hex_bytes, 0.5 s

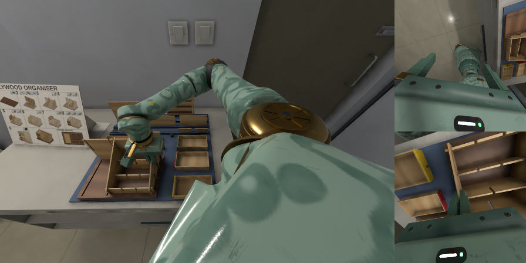R -171 443 270, 0 100 0, -100 0 -2, 3. L -396 183 -115, 0 100 0, 48 0 88, 110. Base. Head -62 46. Camera 544, 0 72 70, 100 0 0

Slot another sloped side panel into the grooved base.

80B801804800800800D56800800800800800800000800800800800800
